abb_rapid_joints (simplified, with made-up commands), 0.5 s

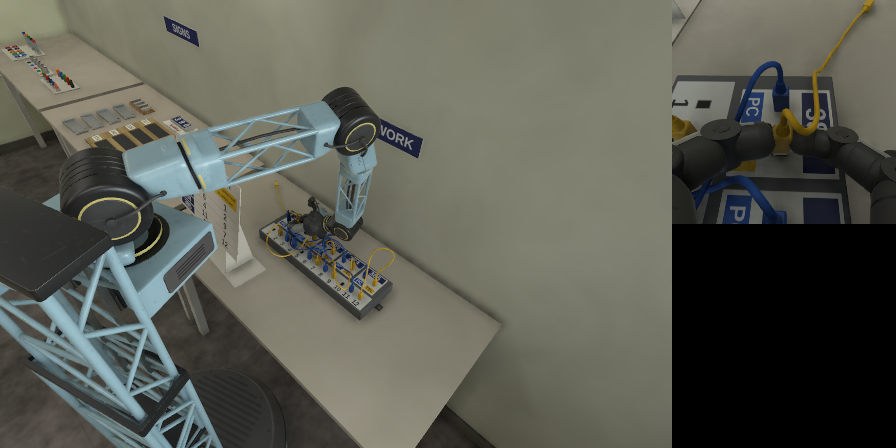R joints 37 81 12 92 -117 -52 108, 667 -44 68, 24 83 -50, 95 -32 -7, 8, tips 0 -18 157, 30 94 176, 0 13 159, -30 95 177. Torso joints 769. Base. Camera -250 -558 1050, 68 26 -69, 41 -91 6
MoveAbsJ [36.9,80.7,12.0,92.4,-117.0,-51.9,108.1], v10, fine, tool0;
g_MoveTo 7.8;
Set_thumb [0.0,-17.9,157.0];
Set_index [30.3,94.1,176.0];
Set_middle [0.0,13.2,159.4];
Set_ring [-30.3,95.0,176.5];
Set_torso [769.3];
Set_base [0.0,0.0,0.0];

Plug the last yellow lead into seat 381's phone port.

MoveAbsJ [37.1,82.1,12.1,91.2,-116.7,-52.5,107.6], v20, fine, tool0;
g_MoveTo 0.0;
Set_thumb [0.0,-2.5,147.9];
Set_index [30.3,94.2,175.9];
Set_middle [0.0,-11.9,143.4];
Set_ring [-30.3,95.4,176.3];
